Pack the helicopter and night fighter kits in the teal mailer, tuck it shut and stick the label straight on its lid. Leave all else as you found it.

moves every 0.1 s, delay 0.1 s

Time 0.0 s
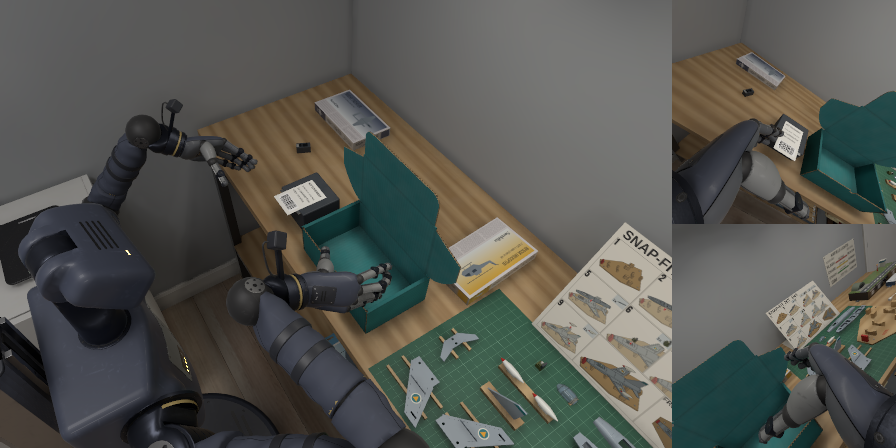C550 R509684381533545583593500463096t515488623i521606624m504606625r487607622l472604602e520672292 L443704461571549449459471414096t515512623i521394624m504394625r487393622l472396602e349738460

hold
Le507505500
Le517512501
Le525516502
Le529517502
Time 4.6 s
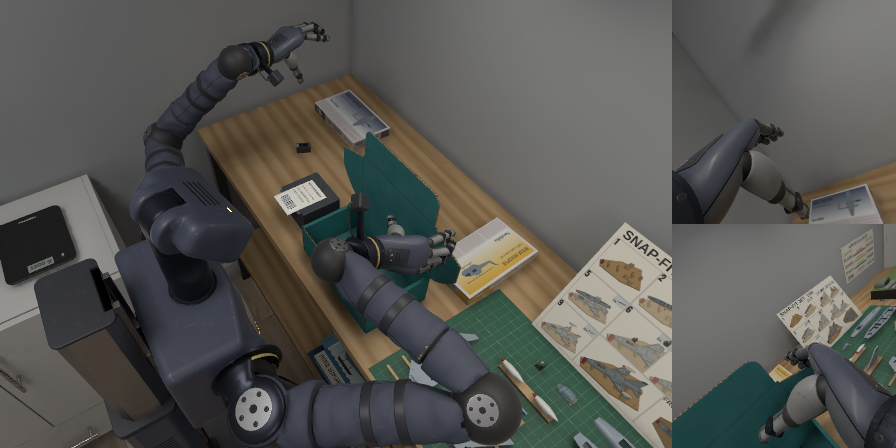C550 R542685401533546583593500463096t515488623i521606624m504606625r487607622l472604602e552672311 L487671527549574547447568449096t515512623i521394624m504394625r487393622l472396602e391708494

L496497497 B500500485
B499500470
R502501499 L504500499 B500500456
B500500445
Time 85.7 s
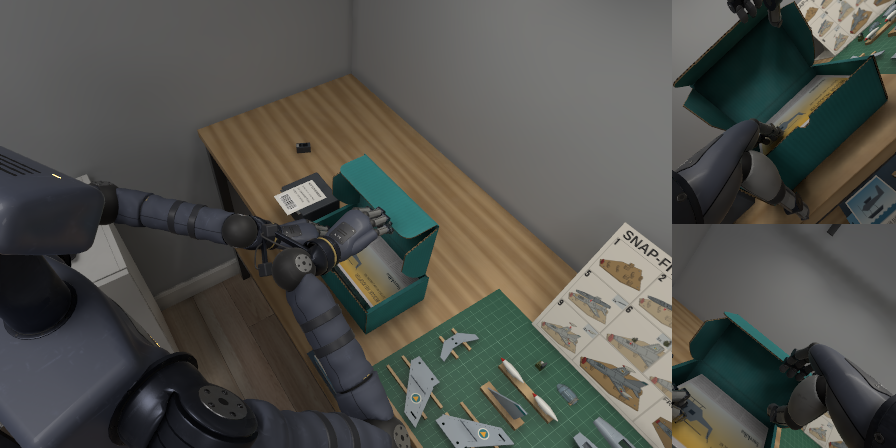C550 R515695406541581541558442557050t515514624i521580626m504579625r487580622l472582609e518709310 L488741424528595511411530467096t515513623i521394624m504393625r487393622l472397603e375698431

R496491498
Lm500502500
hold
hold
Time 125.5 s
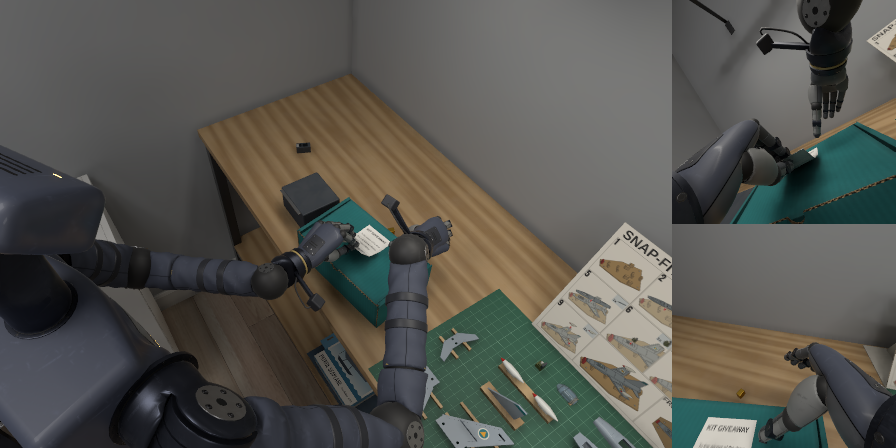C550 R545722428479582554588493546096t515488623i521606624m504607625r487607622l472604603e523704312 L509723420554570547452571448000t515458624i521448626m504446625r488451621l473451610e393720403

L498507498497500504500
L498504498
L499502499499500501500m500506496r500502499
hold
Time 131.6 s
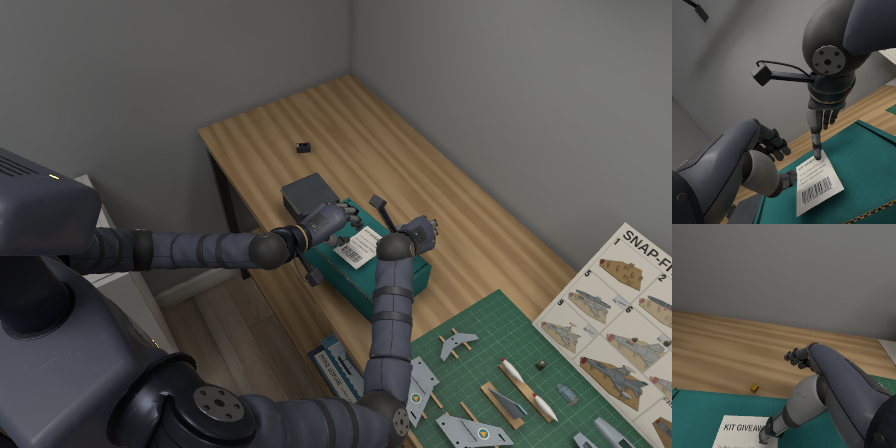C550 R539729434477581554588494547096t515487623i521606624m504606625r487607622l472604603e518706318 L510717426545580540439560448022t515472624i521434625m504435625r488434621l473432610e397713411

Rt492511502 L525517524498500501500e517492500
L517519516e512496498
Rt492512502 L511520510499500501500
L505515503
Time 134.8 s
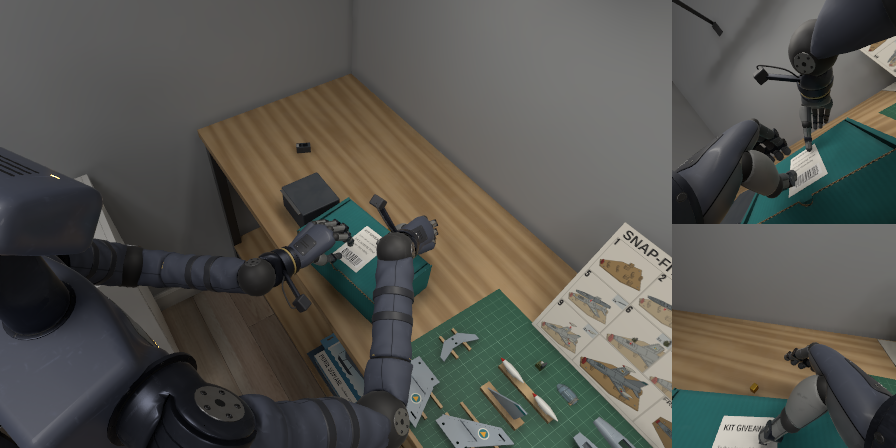C550 R539728434477581553588494547096t514488622i521606624m504606625r487607622l472604603e518706318 L503720416551574544444567451025t515473624i521433625m504433626r488432621l473430610e389720405

R500471486t500500501 L479486507m500483500r500485500
R498468473500499498500t506496501e514493477 L472482508r500488500
R496471461500499497500t509495501e515494466 L468479508500499500500l500496499
R496474454500499497500e513495459 L468479509
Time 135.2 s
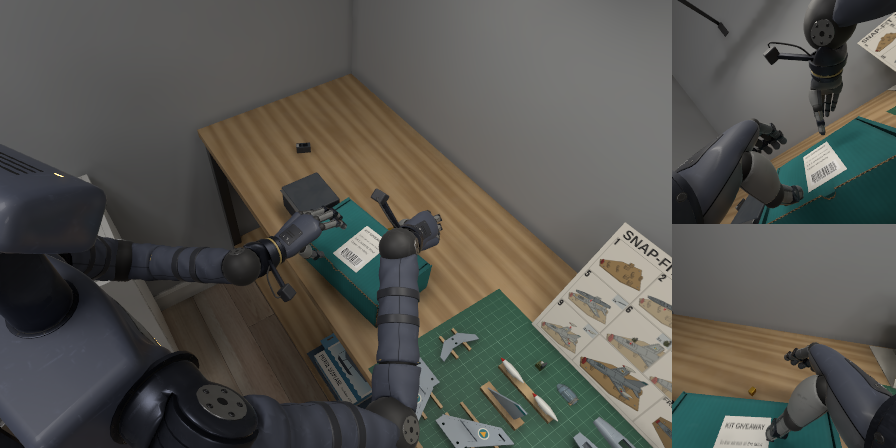C550 R539718428478581554588493548096t509491623i521606624m504606625r487607622l472604603e522704313 L495715419551574544444567451068t515494625i521411625m504411626r488413622l473411609e382719408

R496475452500499497500e512493458 L468479510t500501500
R496475453500499497500e511489459 L469480510
R495476455499499498500e510487460 L471481509500499500500
R496479463499499498500e508487467 L477484507
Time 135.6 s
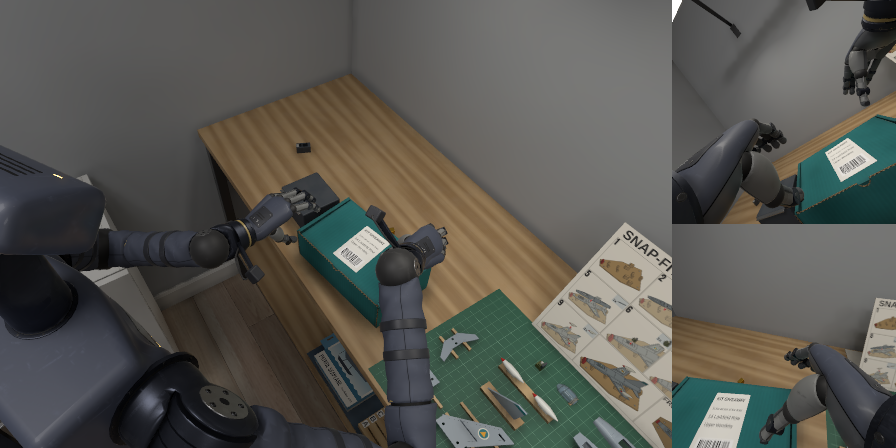C550 R538707408482582554587488548096t514488623i521606624m504606625r487607622l472604603e527701295 L481705423550574544444567451070t515496624i521411625m504410626r488410622l473409609e371716414

R497486474e505490477 L484489505
R499493486500500500500e503493486 L491494504
R500498495500500500500 L497498502
hold
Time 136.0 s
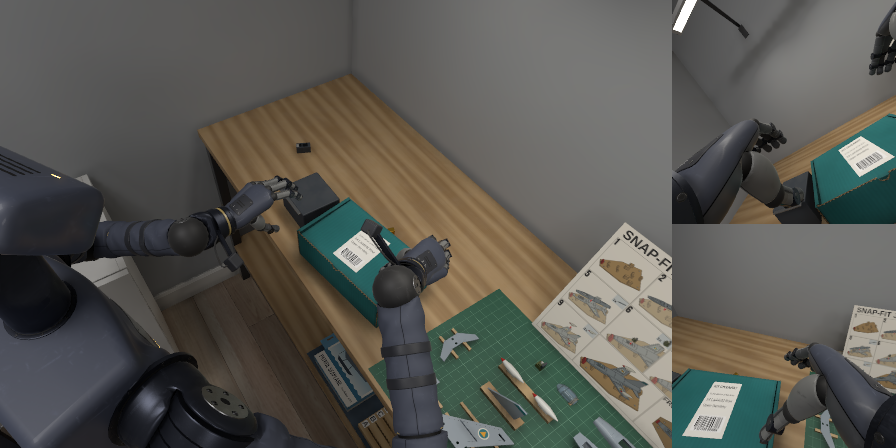C550 R537700396483583553586486549096t515488623i521606624m504606625r487607622l472604603e530697284 L473700426550574545445567450070t515496624i521411625m504410626r488410622l473409609e365713417

L500500500
hold
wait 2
L499499499
L498499499
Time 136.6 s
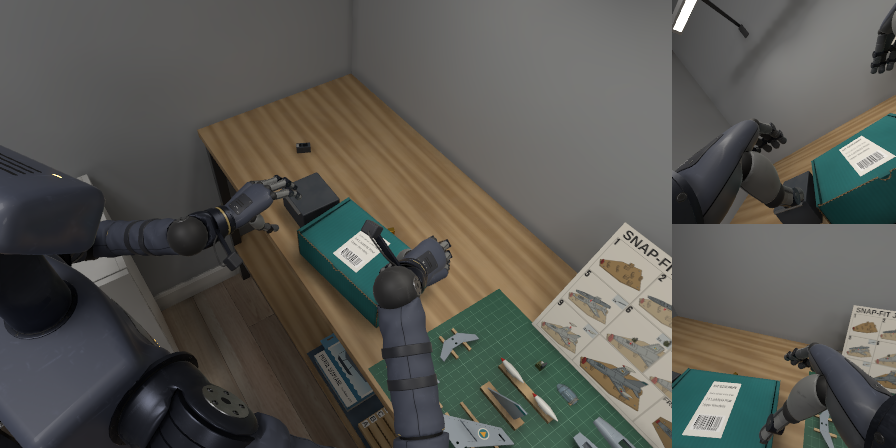C550 R537700396483583553586486549096t515488623i521606624m504606625r487607622l472604603e530697283 L473700426550574545445567450070t515496624i521411625m504410626r488410622l473409609e364713417

hold
hold
hold
hold
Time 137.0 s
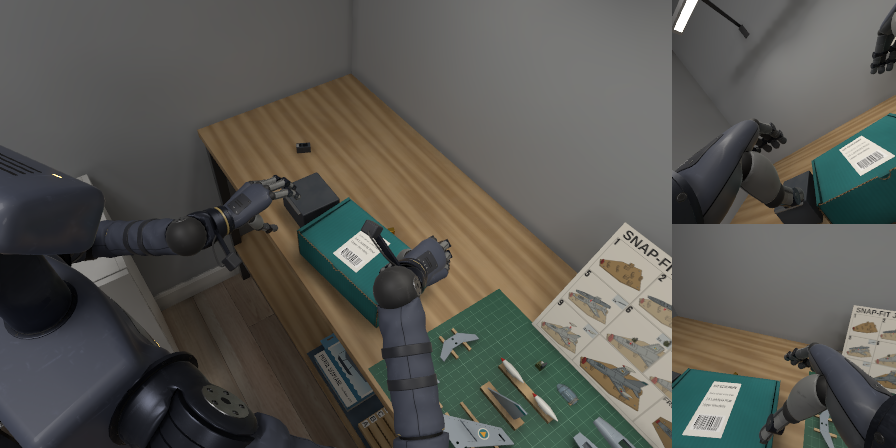C550 R537700396483583553586486549096t515488623i521606624m504606625r487607622l472604603e530697283 L472700426550574545445567450070t515496624i521411625m504410626r488410622l473409609e364713417

hold
L500500500
hold
hold
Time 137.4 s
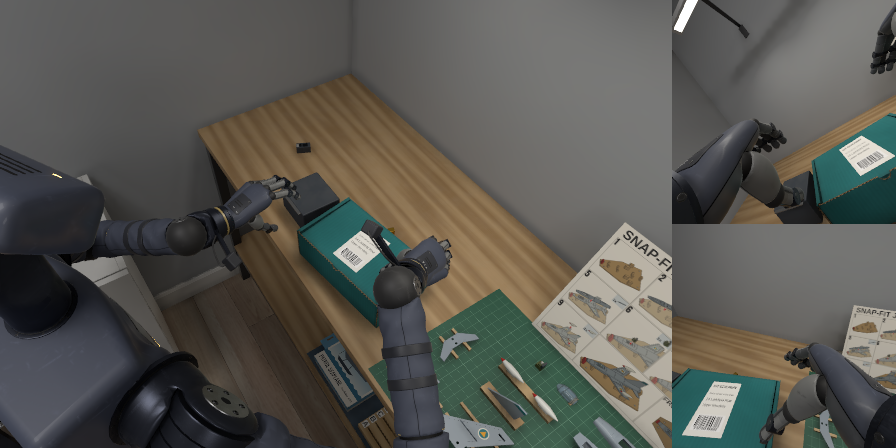C550 R537700396483583553586486549096t515488623i521606624m504606625r487607622l472604603e530697283 L472700426550574545445567450070t515496624i521411625m504410626r488410622l473409609e364713417

hold
hold
hold
hold
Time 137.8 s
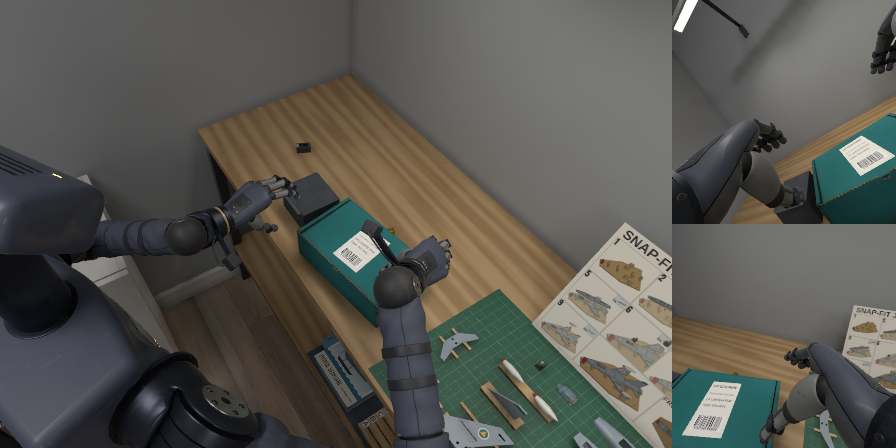C550 R537700396483583553586486549096t515488623i521606624m504606625r487607622l472604603e530697283 L472700426550574545445567450070t515496624i521411625m504410626r488410622l473409609e364713417

done
